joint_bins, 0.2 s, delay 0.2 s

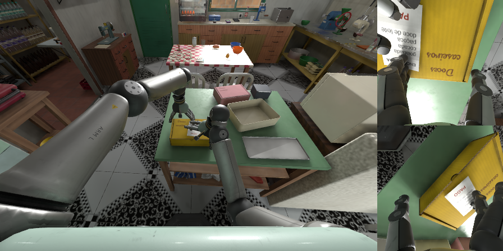R joints 15 -7 -16 111 16 -113 -45, 535 -70 97, 20 22 -95, 63 71 30, 126, tips 0 -76 145, 23 102 129, 0 74 147, -23 102 129. L joints 93 -8 -124 33 -70 33 44, 675 40 87, -2 -5 -100, 4 100 -5, 126, tips 0 76 145, 23 -72 147, 0 -74 147, -23 -74 146. Torso joints 717. Base. Head 0 49. Camera 132 0 661, 66 0 -75, 0 -100 0

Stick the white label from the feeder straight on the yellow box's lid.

126 128 128 129 128 129 127 255 128 128 128 128 128 128 128 128 128 128 128 128 128 128 128 128 128 128 128 255 128 128 128 128 127 128 128 128 128 128 129 129 128 128 128 128 128 128
